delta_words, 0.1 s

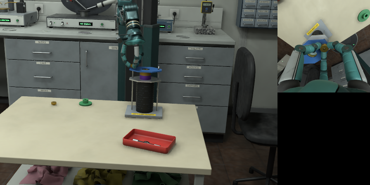R -13 369 1600, 0 100 -1, -29 1 96, 18, tips 0 -17 152, 16 9 151, -15 9 152. Base. Camera 602, 1 30 95, 100 -3 0

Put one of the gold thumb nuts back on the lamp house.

R near 1 tipaway 0 open 1t500499500i501500500m499500500 B500500500
